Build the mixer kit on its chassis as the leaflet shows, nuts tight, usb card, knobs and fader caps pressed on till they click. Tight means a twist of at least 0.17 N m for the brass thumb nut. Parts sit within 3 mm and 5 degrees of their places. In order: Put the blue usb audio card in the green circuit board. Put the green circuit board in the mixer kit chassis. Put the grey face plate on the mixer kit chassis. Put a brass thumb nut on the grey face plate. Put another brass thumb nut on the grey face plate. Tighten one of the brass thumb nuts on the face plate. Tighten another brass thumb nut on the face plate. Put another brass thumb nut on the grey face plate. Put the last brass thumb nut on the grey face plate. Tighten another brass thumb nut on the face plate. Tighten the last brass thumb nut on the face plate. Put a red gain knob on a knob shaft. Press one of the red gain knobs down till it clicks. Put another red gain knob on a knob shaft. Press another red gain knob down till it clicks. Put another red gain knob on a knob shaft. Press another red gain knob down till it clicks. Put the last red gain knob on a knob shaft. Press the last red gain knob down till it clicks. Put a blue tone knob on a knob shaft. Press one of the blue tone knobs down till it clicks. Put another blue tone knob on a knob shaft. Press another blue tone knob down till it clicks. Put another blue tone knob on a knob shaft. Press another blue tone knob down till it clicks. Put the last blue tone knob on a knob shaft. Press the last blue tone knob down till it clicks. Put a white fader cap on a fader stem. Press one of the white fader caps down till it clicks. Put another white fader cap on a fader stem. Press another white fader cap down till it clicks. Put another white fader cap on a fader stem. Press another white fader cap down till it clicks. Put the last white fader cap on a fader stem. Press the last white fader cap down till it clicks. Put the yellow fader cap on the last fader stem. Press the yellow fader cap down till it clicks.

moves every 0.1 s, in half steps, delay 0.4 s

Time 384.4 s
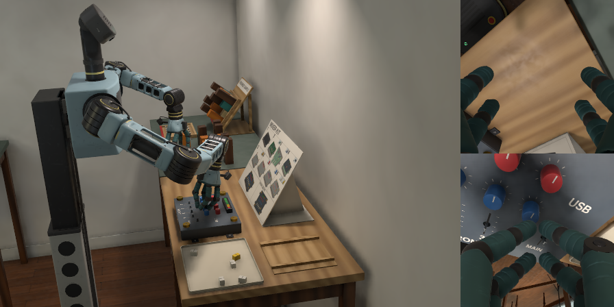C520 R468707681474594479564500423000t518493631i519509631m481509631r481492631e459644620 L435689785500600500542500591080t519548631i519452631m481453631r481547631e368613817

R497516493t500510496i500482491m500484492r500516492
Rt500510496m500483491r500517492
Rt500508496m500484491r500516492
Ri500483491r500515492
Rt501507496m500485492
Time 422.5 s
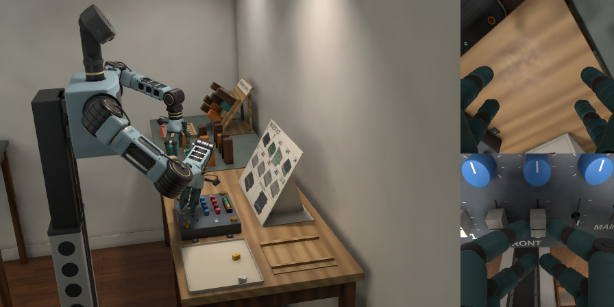C520 R451711691466594492520499402017t518484631i519517631m481511629r481491629e451656621 L435689785500600500542500591080t519548631i519452631m481453631r481547631e368613817

R498496498
R499490496
R499484496
R499480496
R500482498498512500500t500505500i500495500m500496500r500505500
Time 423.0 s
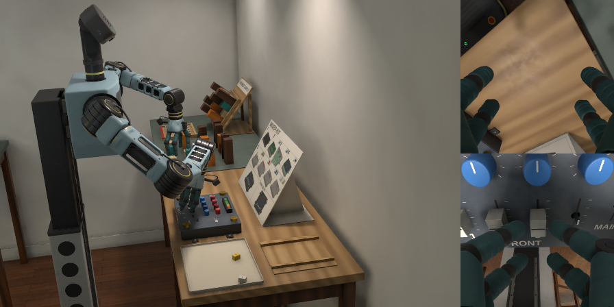C520 R451711691466594492520499402021t518481631i519519631m481518631r481482631e451656621 L435689785500600500542500591080t519548631i519452631m481453631r481547631e368613817

R499488504498544500500
R500494508500578500500t500505500i500495500
R500498508500606500500t500505500i500495500m500496500r500505500
R504498509500620500500t500505500i500495500m500496500r500505500e455524450
R507498507500620500500t500505500i500495500m500496500r500505500
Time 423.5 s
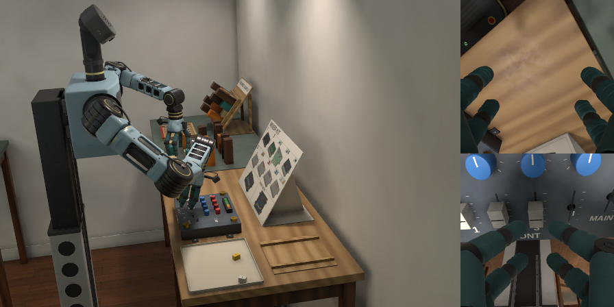C520 R451708691466594493515498401017t518484631i519517631m481516631r481484631e452655620 L435689785500600500542500591080t519548631i519452631m481453631r481547631e368613817

R507500505500606500500t500505500i500495500m500496500r500505500
R505500505502580500500t500505500i500495500m500496500r500505500
R502502502502550500500i500495500m500496500r500505500
R500506500500524500500m500496500r500503500
R498508500i500497499m500499500r500501499
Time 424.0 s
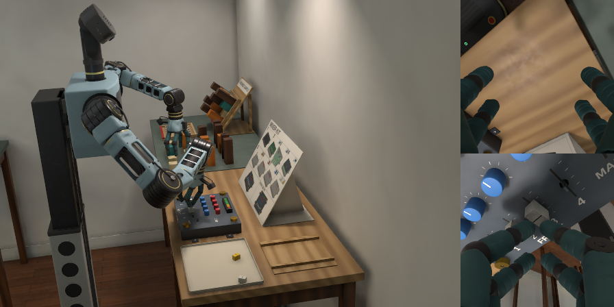C520 R453707694473594520436498423002t518491631i519509631m481511631r481491631e444659611 L435689785500600500542500591080t519548631i519452631m481453631r481547631e368613817

R498510498500502500500t500505498i500493497m500495498r500506498
R498512498t500506497i500491496m500494497r500507497
R496514497t500510495i500486493m500488494r500513494
R496516497t501512494i500482491m500484492r500516491
hold
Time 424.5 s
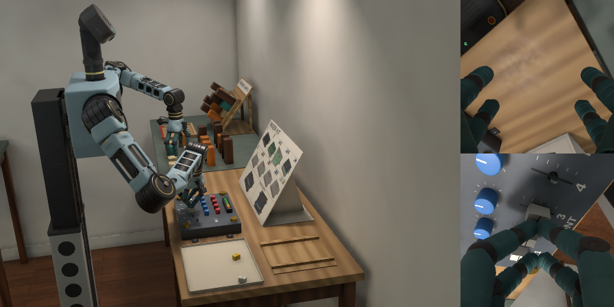C520 R453708695480594528416498446000t518494632i519507632m481508631r481494631e440661607 L435689785500600500542500591080t519548631i519452631m481453631r481547631e369613817

hold
R500504498
R501496496
R507488485502504500500
R515482466502508500500
R525484436500516498500
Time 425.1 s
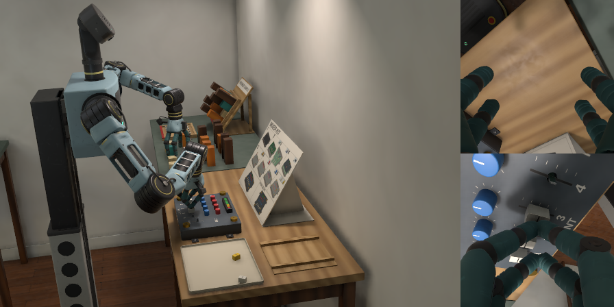C520 R453709695481594528416499447000t518495631i519506631m481507631r481496631e439661607 L435689785500600500542500591080t519548631i519452631m481453631r481547631e369613817

R537492407500524500500t500511495i500483491r500515492
R549498386500530500500t500505497i500490494m500492495r500508495
R556500373500534500500t500493499i500504498m500504499r500494499
R559500367500534500500t500485500i500514499m500513500r500484500
R559500367500536500500t500485501i500515501m500514501r500484501
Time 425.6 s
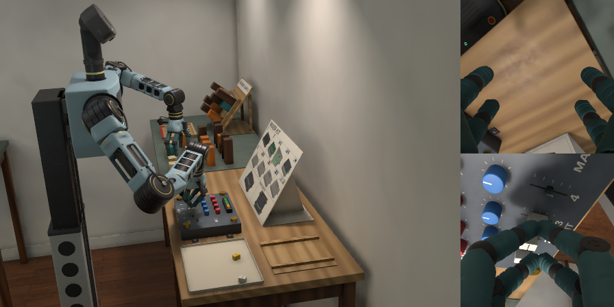C520 R456706689482594529413499451000t519495631i519506631m481507631r481496631e438659602 L435690785500600500542500591080t519548631i519452631m481453631r481547631e369613817

R559500367500536500500i500512501
R559500367498536498500
R559500367498536498500
R559500367498536500500
R560498365500536500500
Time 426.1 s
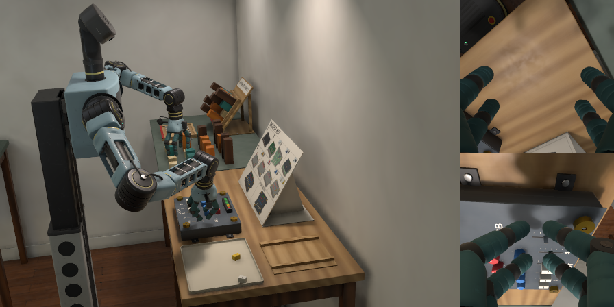C520 R469706662490594533403499475016t519483631i519516630m481516630r481484631e430646582 L435689785500600500542500591080t519548631i519452631m481453631r481547631e368613817

R560498365500536498500
R560502365498536498500
R559510369498536500500
R556524375498534500500
R550540386498532500500
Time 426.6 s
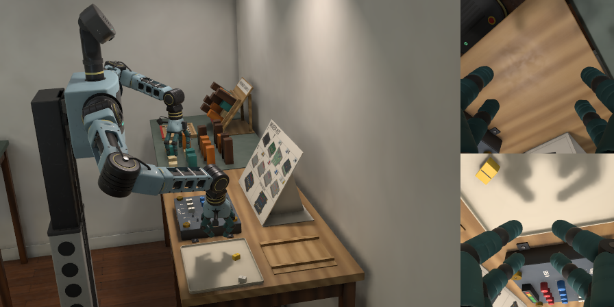C520 R484706631500594535400499504026t519479631i519521631m481521631r481479631e424630571 L435689785500600500542500591080t519548631i519452631m481453631r481547631e369613817

R538544412498524498500
R524538442498516498500
R510522469
R502510490
hold
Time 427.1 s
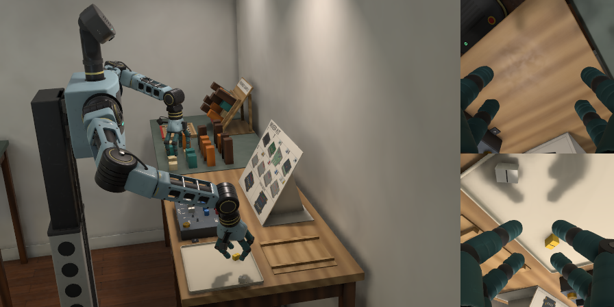C520 R498710601510594533405499531026t519479631i519521631m481521631r481479631e423628570 L435689785500600500542500591080t519548631i519452631m481453631r481547631e369613817

hold
hold
hold
hold
R498498502
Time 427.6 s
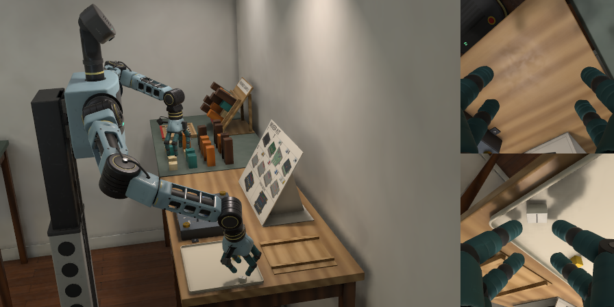C520 R501715593513594532407500538026t519479631i519521631m481521631r481479631e424632572 L435689785500600500542500591080t519548631i519452631m481453631r481547631e369613817

hold
R498498502
R498498502
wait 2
R499502504
R503508507
R502516509
R503522507
R499522504
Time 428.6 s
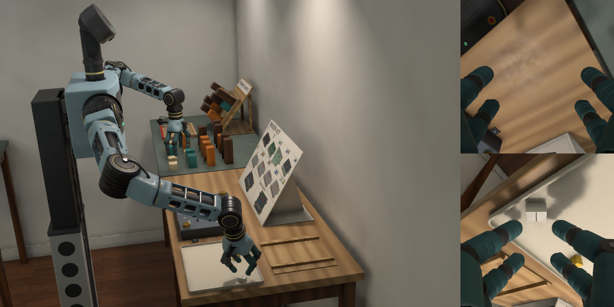C520 R501715594513594532407500538026t519479631i519521631m481521631r481479631e424632572 L435689785500600500542500591080t519548631i519452631m481453631r481547631e369613817

R498518502
R498512502
R498508500t500506500i500495500m500495500r500505500
hold
Rt500506500r500505500
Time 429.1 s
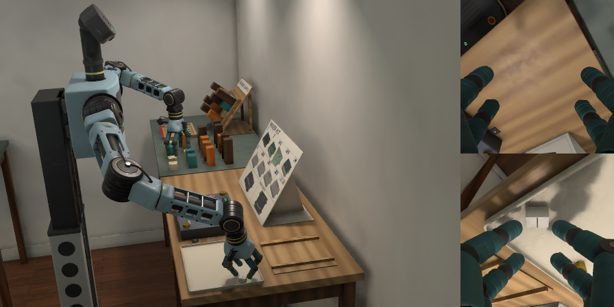C520 R502719595513594532407500537026t519479631i519521631m481521631r481479631e425635574 L435689785500600500542500591080t519548631i519452631m481453631r481547631e369613817

Rt500501500i500501500m500495500r500505500
Rt500504498i500494498m500495498r500505498
Rt500508497i500487496m500490496r500510496
Rt500511495i500482493m500487494r500514493
Rr500511495
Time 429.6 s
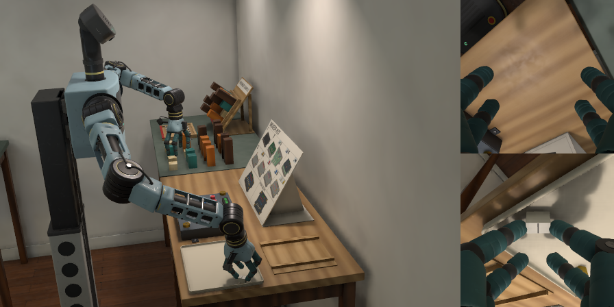C520 R502721595513594532407500538019t519483632i519519631m481517631r481484631e425637574 L435689785500600500542500591080t519548631i519452631m481453631r481547631e369613817

Rt500511496i500482493m500493497r500507497
hold
R498496502
R497484504
R494468511
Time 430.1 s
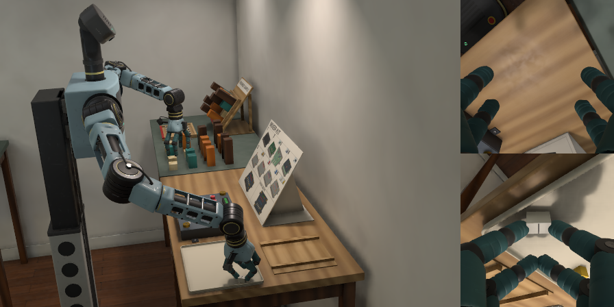C520 R502721595513594532407500538016t519485630i519518631m481507627r481494627e425637574 L435689785500600500542500591080t519548631i519452631m481453631r481547631e369613817

R484442531500496500500
R470426557500490500500
R454430587500482500500
R441450611500478502500
R436472624502476502500
R436488628502476500500
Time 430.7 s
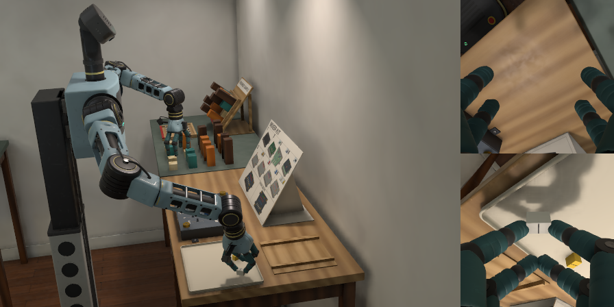C520 R501714599513594532407500536016t519485631i519518631m481507627r481494627e424633572 L435689785500600500542500591080t519548631i519452631m481453631r481547631e369613817

R435496630502476500500
R433498629502476500500
R433498629502476500500
R436498628502476500500
R436498628502476500500
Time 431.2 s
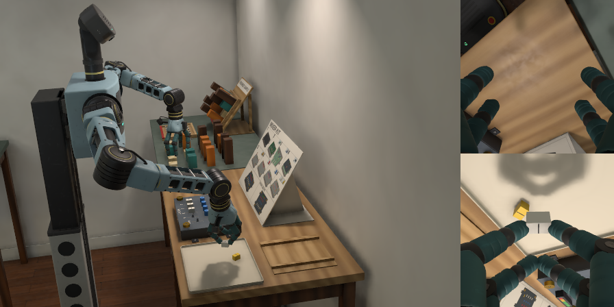C520 R488705624507594532402501520016t519485631i519518631m481507627r481494627e422625569 L435689785500600500542500591080t519548631i519452631m481453631r481547631e369613817

R436498628502476500500
R436498628502476500500
R436498626502476500500
R440498618502476500500
R444498607502478500500
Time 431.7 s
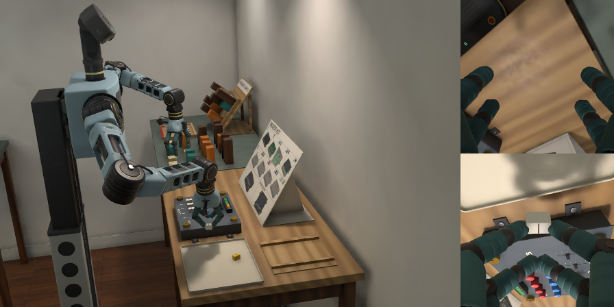C520 R473705654501594534400500502016t519485631i519518631m481507627r481494627e425638575 L435689785500600500542500591080t519548631i519452631m481453631r481547631e369613817

R457498581500484500500
R471498555500490500500
R484498527
hold
R496500499
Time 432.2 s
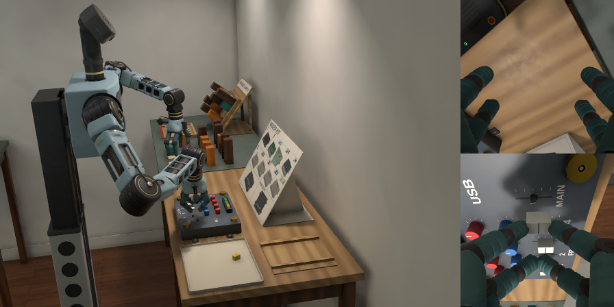C520 R459705681494594534401500483016t519485631i519518631m481507627r481494627e432655590 L435689785500600500542500591080t519548631i519452631m481453631r481547631e369613817

hold
hold
hold
hold
R499500496
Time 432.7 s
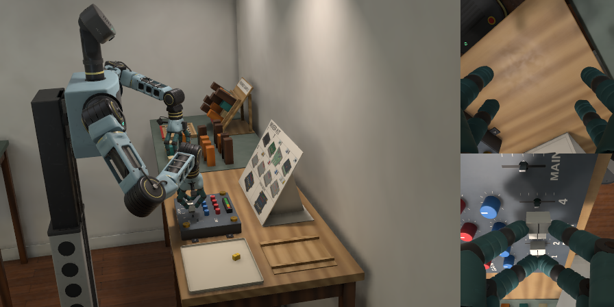C520 R456705686493594533402500480016t519485631i519518631m481507627r481494627e434658596 L435689785500600500542500591080t519548631i519452631m481453631r481547631e369613817

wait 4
R500504500
R500510500498498502500
R500512500
R500512500497498504500
R500510498
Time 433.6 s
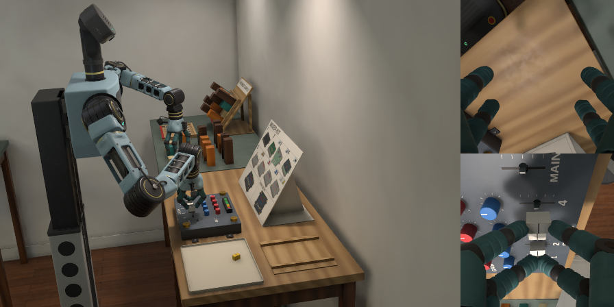C520 R456705686493594533402500480016t519485631i519518631m481507627r481494627e434658596 L435689785500600500542500591080t519548631i519452631m481453631r481547631e369613817

R498510498
R498510498
R498510500
R498512500
R498512498
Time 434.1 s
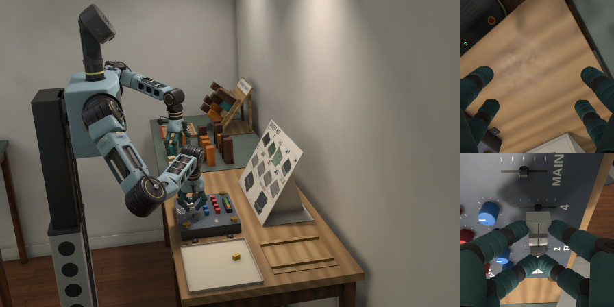C520 R457708686491594532402498479016t519485631i519518631m481507627r481494627e434659597 L435689785500600500542500591080t519548631i519452631m481453631r481547631e369613817

Rt500510497i500481492
R498502498
hold
hold
Rt500507498i500488496m500496499r500503499
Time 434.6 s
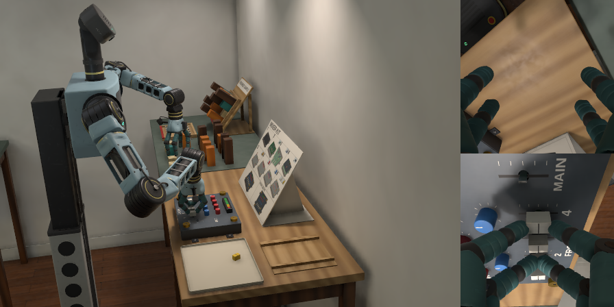C520 R457711686491594532402497479016t519485631i519518631m481507627r481494627e434660598 L435689785500600500542500591080t519548631i519452631m481453631r481547631e369613817

Rt500502500i500497500m500499500r500501500
R498500498t500499500i500502500m500502500r500499500
Rt500497500i500504500m500504500r500497500
Rt500494499i500506499m500507500r500492500
Rt500494499m500510502r500489502
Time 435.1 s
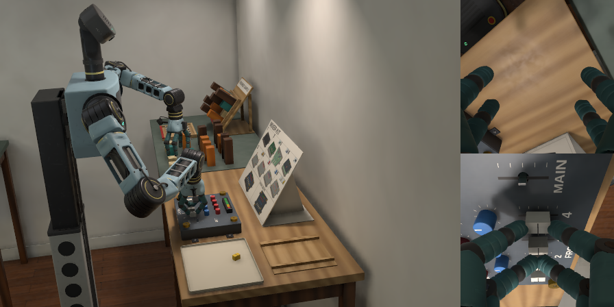C520 R457711686491594532402497479017t519484631i519517631m481507627r481494627e433660598 L435689785500600500542500591080t519548631i519452631m481453631r481547631e369613817

Rt500497500i500502500m500510503r500489503
Ri500499501m500508503r500492503
Rr500494502
Ri500499500m500503501
R498496500
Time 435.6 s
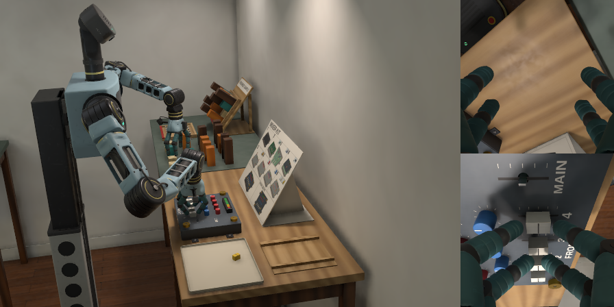C520 R457711686491594532402497479028t519479631i519523631m481513628r481487628e433660598 L435689785500600500542500591080t519548631i519452631m481453631r481547631e369613817

R496490497
R496484497m500501500
R497482495
R498482498t500505500i500495500m500495500r500505500
R498488498m500495500
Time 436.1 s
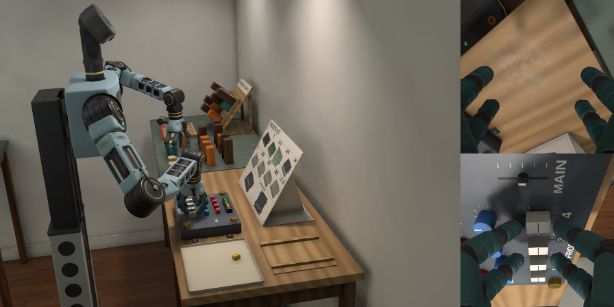C520 R457711686491594532402497479028t519478631i519522631m481521631r481478631e433660598 L435689785500600500542500591080t519548631i519452631m481453631r481547631e369613817

R500492498t500505500m500495500r500505500
Rt500505500i500495500m500495500r500505500
Rt500505500i500495500m500495500r500505500
Rt500506500m500495500r500505500
Rt500506500i500495500m500495500r500505500
